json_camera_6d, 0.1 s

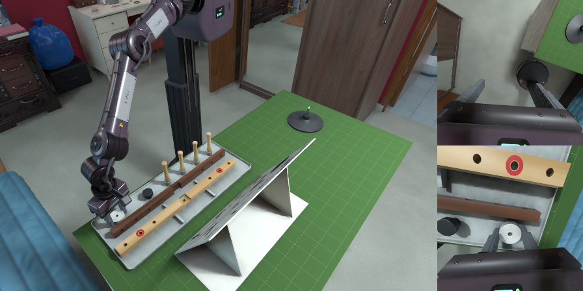R -319 224 868, 0 75 66, -49 58 -65, 44. L 395 -676 1354, 0 75 67, -49 58 -65, 110. Base. Camera 761, 0 -75 -67
{"right": {"position": [-0.319, 0.224, 0.868], "rotation": [0.874, 0.322, -0.364, -0.487, 0.581, -0.653], "gripper": 0.044}, "left": {"position": [0.395, -0.676, 1.354], "rotation": [0.871, 0.327, -0.367, -0.492, 0.581, -0.648], "gripper": 0.110}, "base": [0.000, 0.000, 0.000]}

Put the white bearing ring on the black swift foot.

{"right": {"position": [-0.320, 0.223, 0.867], "rotation": [0.874, 0.322, -0.365, -0.486, 0.581, -0.653], "gripper": 0.035}, "left": {"position": [0.395, -0.676, 1.354], "rotation": [0.871, 0.326, -0.368, -0.492, 0.580, -0.649], "gripper": 0.110}, "base": [0.000, 0.000, 0.000]}
